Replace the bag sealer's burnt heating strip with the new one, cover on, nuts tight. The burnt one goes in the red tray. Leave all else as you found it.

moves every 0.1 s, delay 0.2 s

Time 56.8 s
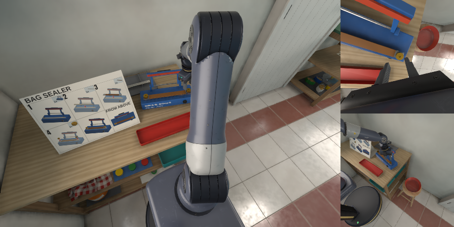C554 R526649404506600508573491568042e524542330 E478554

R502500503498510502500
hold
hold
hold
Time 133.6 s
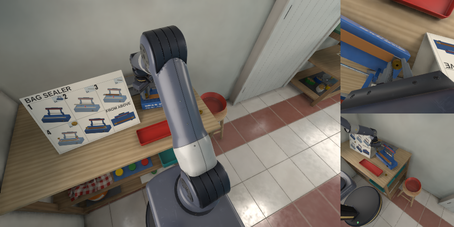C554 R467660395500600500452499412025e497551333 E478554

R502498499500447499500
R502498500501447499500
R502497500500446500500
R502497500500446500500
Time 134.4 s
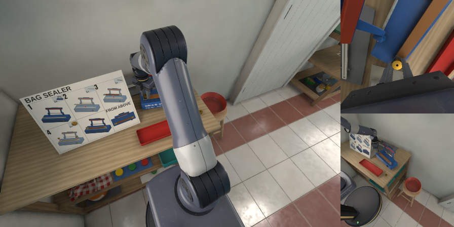C554 R467660395500600499591500458025e497551333 E478554

R501496500501469500500
hold
R501500499
hold
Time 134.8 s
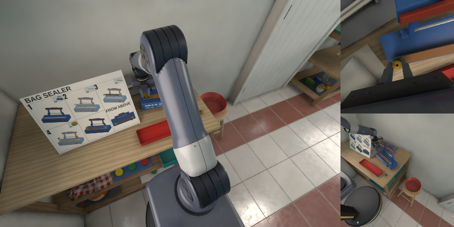C554 R467659395500600500597500524025e497551333 E478554

R501498499
R501494499
R501489499
R501488499
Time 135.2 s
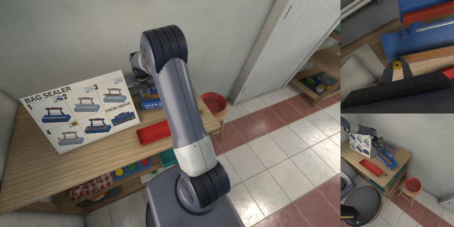C554 R467659395500600500597500525025e497551333 E478554

R501489500
R501493500
hold
hold
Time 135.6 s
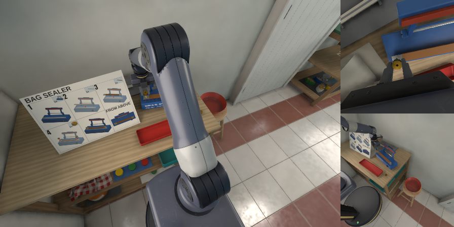C554 R467655395500600500597500525025e498549331 E478554

R504499491
R508498481
R511497472
R514498466
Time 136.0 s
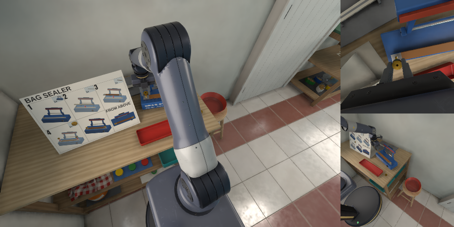C554 R468654392500600500597500525025e498548330 E478554

R516499460
R518502457
R516516462
R512532472
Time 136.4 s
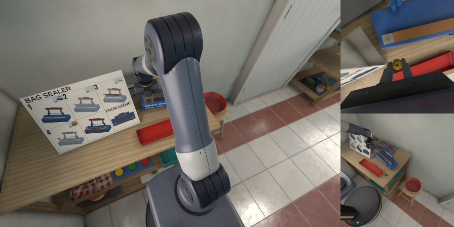C554 R474654377500600501597500524025e502540321 E478554

R506541484
R502543494
R501537499
R501530500
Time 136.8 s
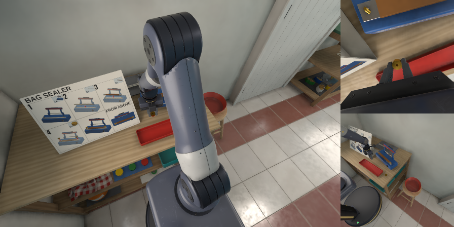C554 R478668367500600500597500524025e501540321 E478554

R501520500
R500514500
R500506500
hold
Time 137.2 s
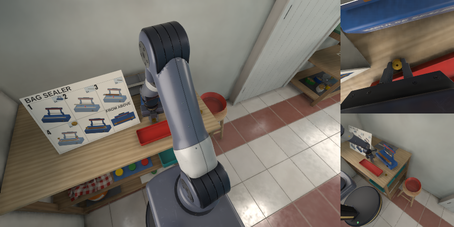C554 R478681367500600500597500524025e497547329 E478554

hold
R501501499500500500517
hold
hold
hold
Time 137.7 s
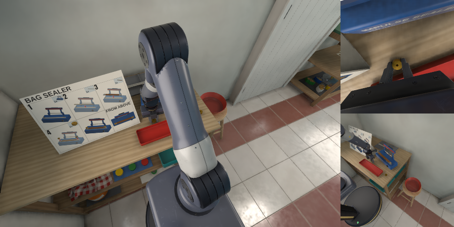C554 R478681367500600500597500524027e497548330 E478554

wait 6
R500499500
hold
hold
hold
R501490500500500500503
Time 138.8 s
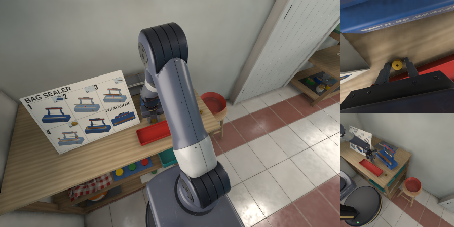C554 R478682367500600500597500524042e496549330 E478554

R501479500
R504469503500504500496
R509464508500511500500
R518463518500524500500
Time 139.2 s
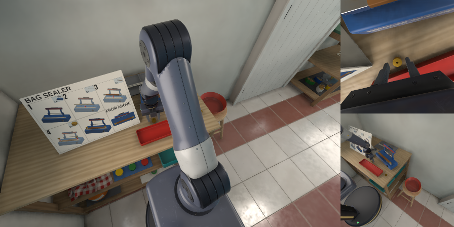C554 R478676367500600500597500524045e498546327 E478554

R527466527500535500500
R532470532500541500500
R534473534500545500500
R536483536500548500500
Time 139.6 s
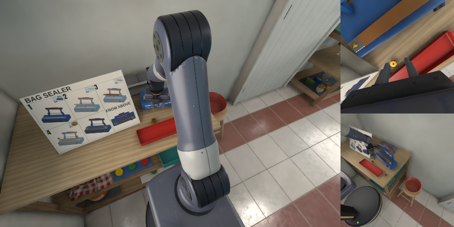C554 R487660376500600500599500483042e506540322 E478554

R537494538500549500500
R537500539500550500500
R535502536500547500500
R527510527500536500500
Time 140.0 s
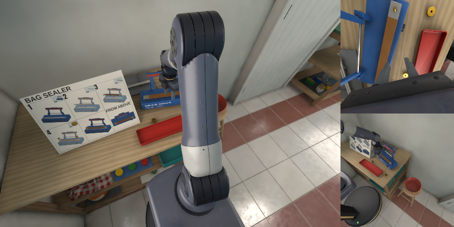C554 R502654393500600500562500421042e514541327 E478554

R518518518501524500500
R508520508501512499500
R503515502
R500508500
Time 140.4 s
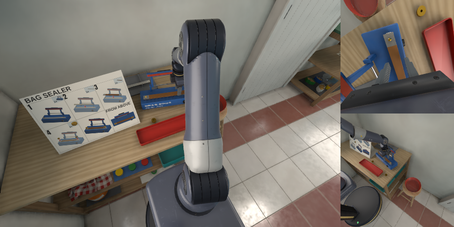C554 R512660403500600500518500402042e519548336 E478554

R500502499
hold
hold
R500499499500500500460
hold
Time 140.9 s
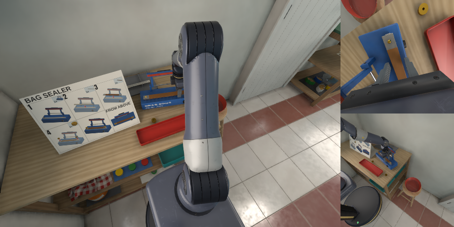C554 R513663403500600500517500402042e519550338 E478554

hold
hold
hold
hold
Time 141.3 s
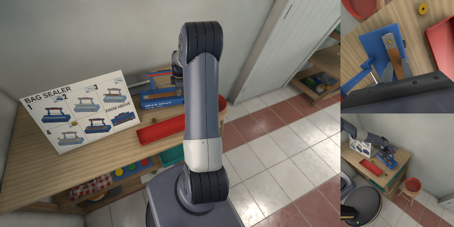C554 R513663403500600500517500401026e518550338 E478554

hold
R501496499
R501492499
R500487499
R500485500
R500486500
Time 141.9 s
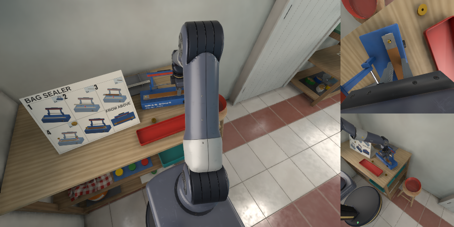C554 R513662403501600500517500402025e519550338 E478554

R501489499
R501493499
hold
R500499499
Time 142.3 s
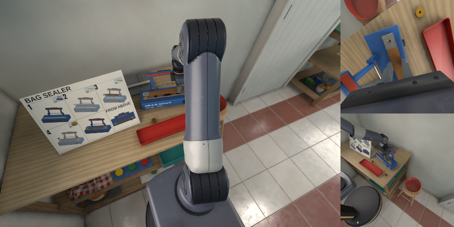C554 R513656403501600500517500402025e519547335 E478554

hold
R500499498
R499499490500500501500
R498498481
R497497472
R497500465
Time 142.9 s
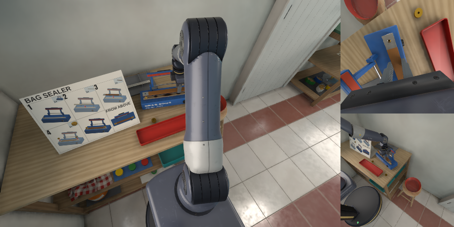C554 R513656402500600500517500401025e519546334 E478554

R497514465
R497529470
R498539483
R500543494
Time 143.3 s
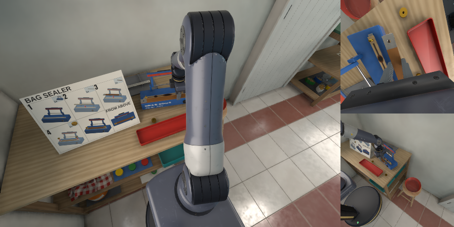C554 R511658388500600500517500401025e518541327 E478554

R501538499
R500530499
R500521499
R500514499
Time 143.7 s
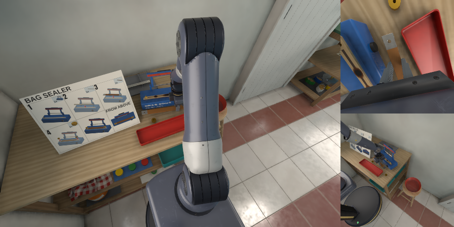C554 R511675384500600500517500401025e517547335 E478554

R501506500
hold
hold
R501500500500500500514
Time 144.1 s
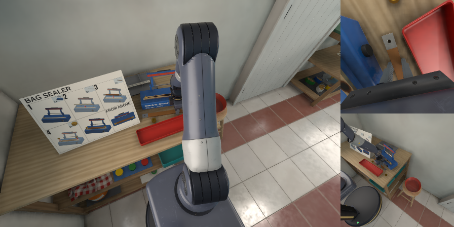C554 R511682384500600500517500401025e516551339 E478554

R501499500500500500513
hold
hold
R500499499
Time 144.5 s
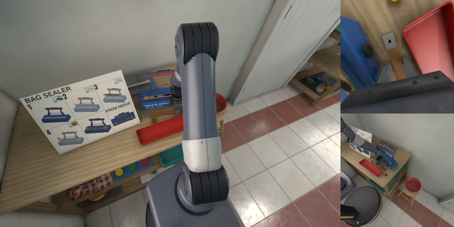C554 R511682384500600499517499401038e516551339 E478554

hold
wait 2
R500491500500500500495
R500481500
R500472499
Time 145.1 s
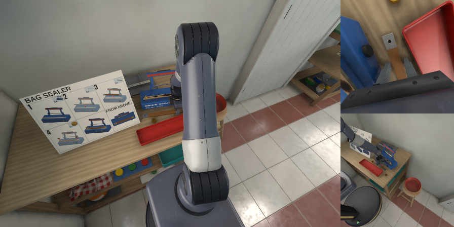C554 R511681384500600499517499401038e516551339 E478554

R501465499
R500459500
R497456504
R487465515
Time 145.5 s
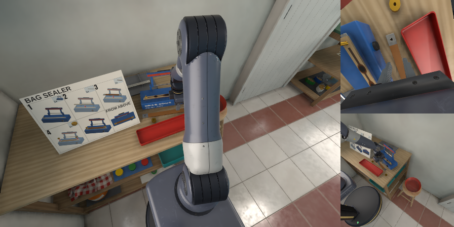C554 R511668384500600500517500401033e517545332 E478554

R478477527
R473492532
R474504531
R482516522
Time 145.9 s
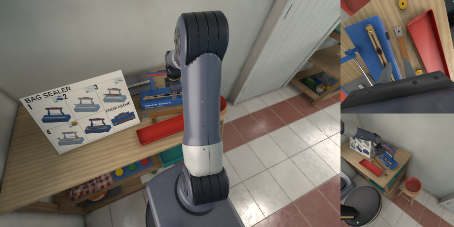C554 R504655393500600500517500401033e516541327 E478554

R491522511
R497520504
R500514500
R501507499
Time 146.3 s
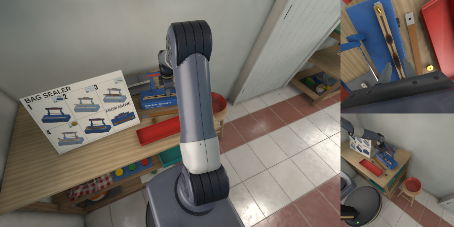C554 R497662400500600499517499401033e511549336 E478554

R501502499
hold
hold
R500499499501500500467
hold
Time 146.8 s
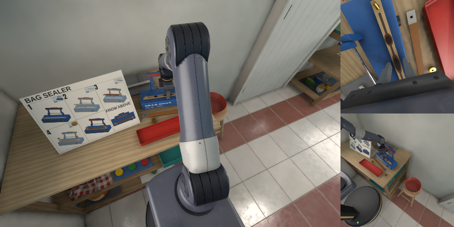C554 R497665401500600499517499401033e511551338 E478554

hold
hold
R501499499
R501495499
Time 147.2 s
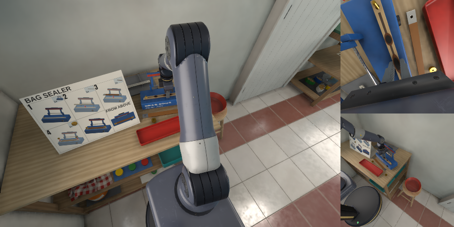C554 R497665401500600500517500401018e511551338 E478554

R501491500
R500486500
R500483499
R501483499
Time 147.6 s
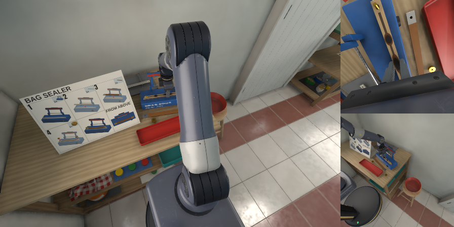C554 R497663401500600500517500401017e511550337 E478554

R501487499
R501492499
R500497500
R500499500
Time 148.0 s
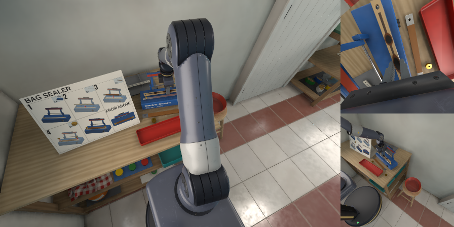C554 R497657400500600500517500401017e512547334 E478554

hold
R501498498
R501495494500499500500
R501491488500498500500
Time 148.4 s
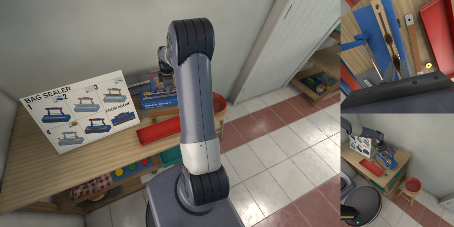C554 R497656401500600500517500401017e512547334 E478554

R500493477500497500500
R500498467500496500500
R501504460500495500500
R501510456499494500500
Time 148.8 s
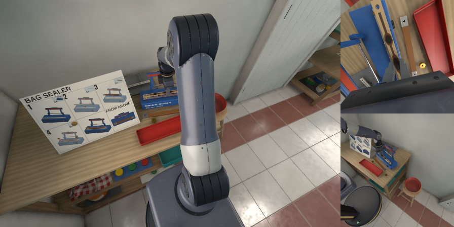C554 R497654393500600500521500402017e512543329 E478554

R501516455499494500500
R501520455500494500500
R501522457500494500500
R501521460500494500500
